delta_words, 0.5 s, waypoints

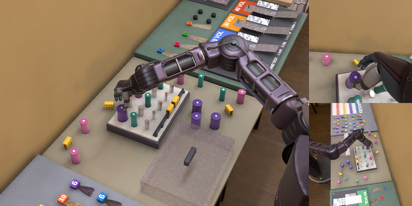R -115 939 955, -23 97 -9, -39 0 92, 39, tips 12 13 105, 20 65 105, 5 65 105, -8 34 49, -18 34 44. Base. Camera 1049, 0 70 71, 100 1 0

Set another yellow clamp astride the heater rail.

R left 33 down 7 away 57 cw 17 close 19t501510500i500493500m500493500r500500507l500499505
